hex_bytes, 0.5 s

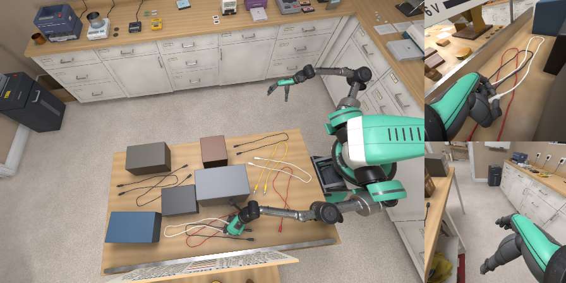R 368 1004 780, -23 88 -42, -88 -1 47, 96, tips 15 -12 123, 21 106 124, 4 106 125, -13 107 122, -28 104 102. L 19 1101 37, -31 93 19, 46 -3 89, 1, tips 18 -35 106, 18 -57 108, 6 -45 63, -10 -43 56, -22 -42 51. Base. Camera 1110, -5 90 43, 100 5 0

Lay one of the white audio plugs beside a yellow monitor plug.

80080080080080080000080080080080080080080080080080080080080080080070C83C71775D8E4974FFF80A7C27DF81082A7E0800800800800800800800800800800800800
